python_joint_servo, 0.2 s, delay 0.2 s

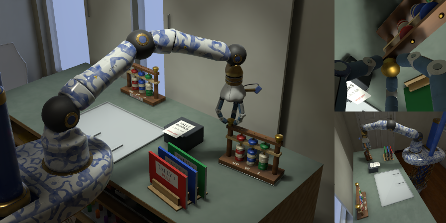R joints -1 61 -48 60 43 75 119, 626 -213 182, 0 1 -100, -94 -35 -1, 26, tips 0 -20 145, 19 8 145, -18 14 146. Torso joints 574. Base. Camera -572 -1082 1029, 62 62 -49, 70 -71 -1
arm.servo_j([-0.012, 1.072, -0.839, 1.041, 0.752, 1.302, 2.069])
arm.gripper.move(0.026)
arm.move_thumb(0.000, -0.020, 0.145)
arm.move_index(0.019, 0.008, 0.145)
arm.move_middle(-0.018, 0.014, 0.146)
torso.move(0.574)
base.move(0.000, 0.000, 0.000)

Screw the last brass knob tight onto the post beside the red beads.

arm.servo_j([-0.035, 0.979, -0.855, 1.078, 0.705, 1.352, 2.019])
arm.gripper.move(0.062)
arm.move_thumb(0.000, -0.040, 0.146)
arm.move_index(0.035, 0.020, 0.146)
arm.move_middle(-0.036, 0.021, 0.146)
